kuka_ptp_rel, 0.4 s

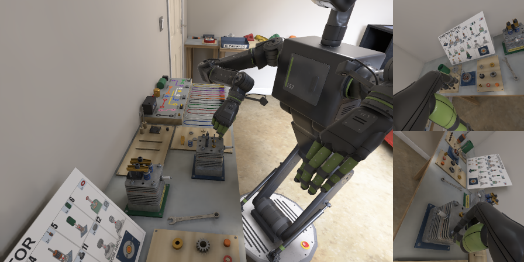R joints 60 43 -78 140 31 -86 45, 367 -88 133, 18 -19 -97, 76 65 2, 0, tips 15 41 122, 17 54 124, 6 44 65, -10 41 57, -21 41 52. L joints 54 71 -16 123 76 -102 37, 405 345 339, 0 0 -100, -100 0 0, 96, tips 15 12 123, 21 -106 124, 4 -106 125, -13 -107 122, -28 -104 102. Torso joints 445. Base. Camera 780 530 652, -36 -74 -56, -90 43 2

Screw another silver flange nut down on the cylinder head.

R: PTP_REL {A1 -0.82, A2 -3.37, A3 0.20, A4 -0.24, A5 -2.46, A6 -7.20, A7 6.55}
R: SET_thumb({thumb_x 0.1, thumb_y -1.5, thumb_z 0.4})
R: SET_index({index_x 0.1, index_y 1.1, index_z 0.7})
R: SET_middle({middle_x 0.0, middle_y 1.1, middle_z -0.6})
R: SET_ring({ring_x 0.4, ring_y 0.7, ring_z -1.0})
R: SET_little({little_x -0.2, little_y 0.9, little_z -0.6})
L: PTP_REL {A1 0.03, A2 0.02, A3 0.03, A4 0.11, A5 0.05, A6 -0.05, A7 0.09}
